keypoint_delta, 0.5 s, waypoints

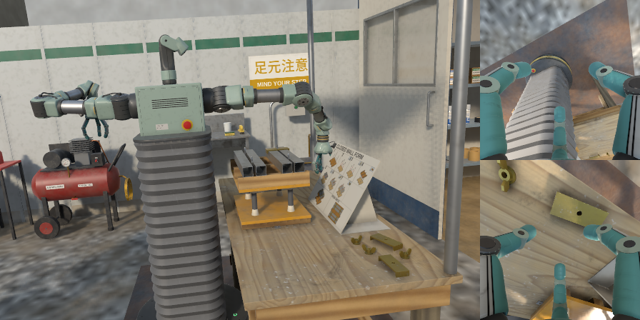R 404 478 1870, -2 100 0, 9 0 -100, 70, tips 0 -43 146, 37 21 147, -37 21 147. L -762 222 1905, 0 100 0, -17 0 99, 84, tips 0 50 147, 43 -25 147, -43 -25 147. Base. Camera 537, -1 21 98, 100 7 0

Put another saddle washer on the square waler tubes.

R531545505489500503519501499t500500500i500500500m500500500 L500500500500500504501500495t500500500i500500500m499500500 B500500500
